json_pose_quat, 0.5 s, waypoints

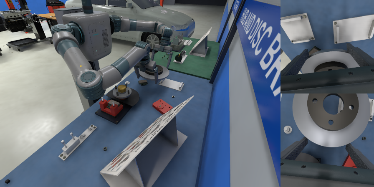R 520 -9 125, 0 35 -94, 100 1 0, 128. L 520 213 126, 0 -35 -94, 100 0 0, 128. Base. Camera 838 -722 607, -36 70 -62, 88 48 2
{"right": {"position": [0.520, -0.009, 0.125], "rotation": [0.127, -0.694, -0.698, -0.126], "gripper": 0.128}, "left": {"position": [0.520, 0.213, 0.126], "rotation": [0.127, 0.697, 0.694, -0.126], "gripper": 0.128}, "base": [0.000, 0.000, 0.000]}

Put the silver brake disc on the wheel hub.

{"right": {"position": [0.457, -0.073, 0.153], "rotation": [0.149, -0.689, -0.694, -0.146]}, "left": {"position": [0.458, 0.117, 0.154], "rotation": [0.148, 0.695, 0.689, -0.147]}}
